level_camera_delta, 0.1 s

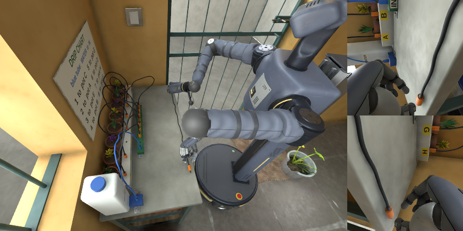R 30 713 863, -15 63 76, -98 0 -19, 8, tips 15 30 124, 15 63 125, 6 44 74, -10 41 66, -22 39 60. L 118 713 331, 11 64 -76, 99 0 14, 9, tips 15 -30 124, 15 -63 125, 6 -44 74, -10 -40 66, -22 -39 59. Base. Camera 751, 4 75 66, 100 -6 0

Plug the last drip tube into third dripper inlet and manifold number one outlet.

R500503500500500500501t500500500i500500500m500500500r500500500l501500499 L501503498500499500500t500500500i500499501m500500500r500500499l500499500 B500500500
